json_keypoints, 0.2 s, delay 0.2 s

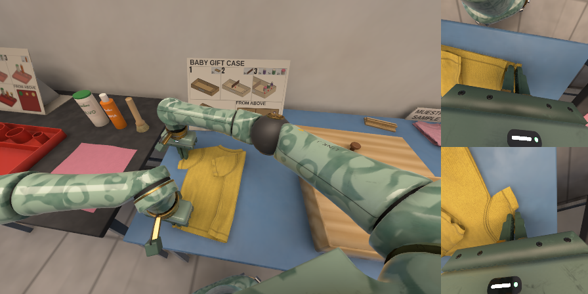R 585 -7 15, -1 0 -100, 51 86 0, 5. L 348 53 15, 1 -1 -100, 52 85 0, 5. Base. Head -18 48. Camera 172 -24 495, 64 -21 -74, -31 -95 0
{"right": {"points": [585.7, -7.8, 134.6, 578.6, -18.0, 14.6, 591.2, 3.4, 14.6]}, "left": {"points": [346.6, 53.6, 134.5, 354.1, 63.4, 14.5, 340.9, 41.7, 14.5]}, "base": [0.0, 0.0, 0.000], "head": [-0.313, 0.837]}

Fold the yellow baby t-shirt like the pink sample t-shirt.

{"right": {"points": [581.0, -17.6, 143.8, 577.5, -21.9, 23.3, 590.9, 0.8, 24.9]}, "left": {"points": [340.3, 41.7, 141.2, 353.6, 62.7, 23.1, 339.9, 40.1, 20.5]}, "base": [0.1, 0.1, 0.000]}
